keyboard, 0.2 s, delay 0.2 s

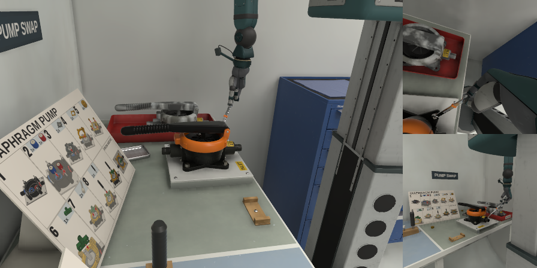R 123 306 1023, -25 81 -54, 29 59 76, 0, tips 15 44 122, 18 52 124, 7 45 63. Base. Camera 478, 2 39 92, 100 -4 0

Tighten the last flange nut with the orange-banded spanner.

-
